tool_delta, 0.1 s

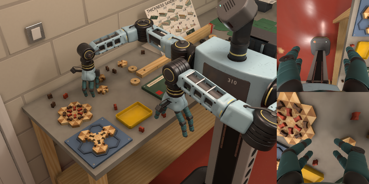R -263 921 1208, 0 100 -1, 15 1 99, 55, tips 19 -36 131, 19 36 131, -19 36 131, -19 -36 131. L 103 756 792, 0 100 0, -70 0 71, 112, tips 19 66 131, 19 -66 131, -19 -66 131, -19 66 131. Base. Camera 1001, -2 61 79, 100 3 0

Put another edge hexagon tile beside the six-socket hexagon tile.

R497567499499499497501t500499500i500500500m500501500r500499500 L500500500500500500500
